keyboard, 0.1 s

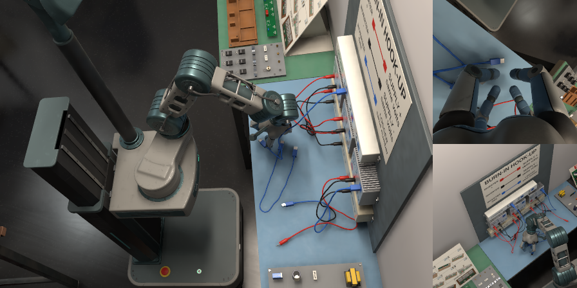R -25 1307 763, -21 93 29, 17 -26 95, 36, tips 0 -27 158, 27 0 157, 0 28 158, -27 0 158. Base. Camera 1377, -14 87 48, 99 16 0

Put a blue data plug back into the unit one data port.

> a3 f4 s2 x1
